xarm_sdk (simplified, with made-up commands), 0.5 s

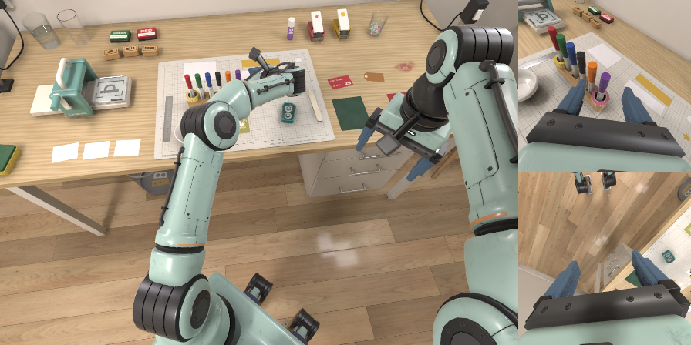R 363 12 1077, 0 0 -100, 0 100 0, 94. L 516 492 870, 10 84 -53, 99 -12 0, 66. Camera 6 39 1528, 37 28 -89, 61 -79 0
right.set_servo_cartesian([363.3, 12.2, 1077.5, 180.0, 0.0, -180.0])
right.set_gripper_position(850)
left.set_servo_cartesian([515.6, 491.7, 869.7, -179.8, -58.0, 83.0])
left.set_gripper_position(597)

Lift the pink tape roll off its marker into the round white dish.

right.set_servo_cartesian([363.4, 12.0, 1077.3, 180.0, 0.0, -180.0])
left.set_servo_cartesian([516.4, 511.0, 808.9, -179.9, -58.0, 83.0])
